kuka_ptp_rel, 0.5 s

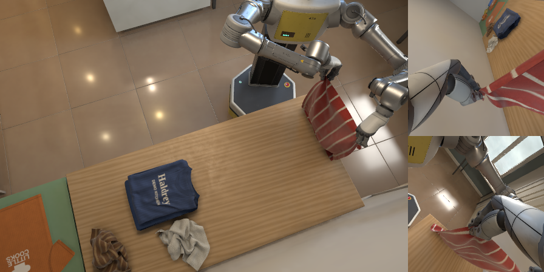R joints 118 48 -93 107 -40 43 122, 433 94 1247, 24 10 -97, -47 88 -2, 0, tips 17 41 135, 27 51 135, 7 53 137, -11 51 132. L joints 68 57 -36 105 67 -74 -3, 739 225 1247, 39 17 -91, -60 80 -11, 0, tips 17 -40 134, 23 -54 135, 6 -47 133, -11 -51 131. Torso joints 771. Base. Camera 1183 -419 2459, -33 -2 -94, -7 100 0

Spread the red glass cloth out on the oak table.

R: PTP_REL {A1 -6.42, A2 3.01, A3 -0.94, A4 0.75, A5 0.01, A6 1.63, A7 -4.80}
R: GRIP(0.3)
L: PTP_REL {A1 0.20, A2 -5.45, A3 -3.52, A4 -3.47, A5 -3.03, A6 0.36, A7 2.27}
L: GRIP(0.5)
L: SET_thumb({thumb_x 0.0, thumb_y 0.9, thumb_z -0.9})
